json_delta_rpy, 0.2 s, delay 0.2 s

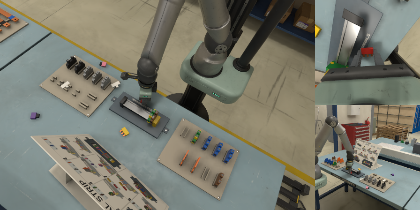R 368 -152 29, 0 0 -100, -86 -51 0, 34. Base. Camera 816 75 840, -48 -17 -86, -51 85 12

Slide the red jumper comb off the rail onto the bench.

{"arm": {"position": {"x": -4.4, "y": -2.4, "z": -1.1}, "rotation": {"roll": 0.0, "pitch": 0.0, "yaw": -7.0}, "grip": 0.00}}
